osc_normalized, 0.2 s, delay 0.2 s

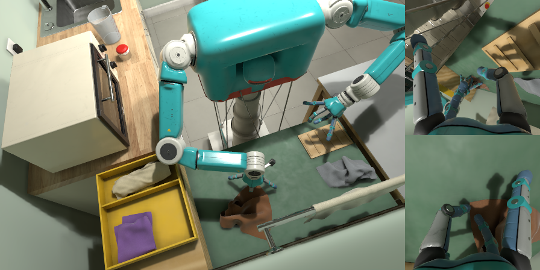R 410 -120 768, 2 1 -100, 88 -48 2, 15, tips 0 -14 123, 90 0 114, 0 14 123, -95 0 110. L 262 193 861, 2 -70 -71, 0 71 -70, 28, tips 0 21 123, 91 0 113, 0 -21 123, -96 0 109. Base. Camera 672 -264 1773, -48 0 -88, 25 96 -14

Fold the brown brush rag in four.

[0.002, 0.000, -0.001, 0.000, 0.000, 0.000, 0.77, 0.000, 0.000, 0.000, 0.000, 0.000, 0.000, 0.000, 0.000, 0.000, 0.000, 0.000, 0.000, 0.000, 0.000, 0.000, 0.000, 0.000, 0.000, 0.54, 0.000, 0.000, 0.000, 0.000, 0.000, 0.000, 0.000, 0.000, 0.000, 0.000, 0.000, 0.000, 0.000, 0.000, 0.000]
